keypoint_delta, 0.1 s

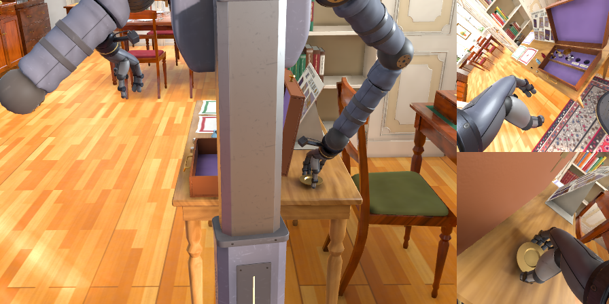R 269 722 1476, -15 99 1, -14 -3 99, 73, tips 15 4 125, 21 90 126, 3 92 125, -13 87 122, -28 89 109. L -290 365 1341, 0 100 0, -38 0 -92, 52, tips 15 -13 125, 23 -81 126, 6 -80 125, -10 -40 66, -22 -39 59. Base. Camera 742, -1 39 92, 100 2 0

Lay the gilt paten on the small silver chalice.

R504501500498499514502500485t500516500i499491500m500494500r500499500l500500500 L500500500t500500500m500500500r500500500l500500500 B500500500
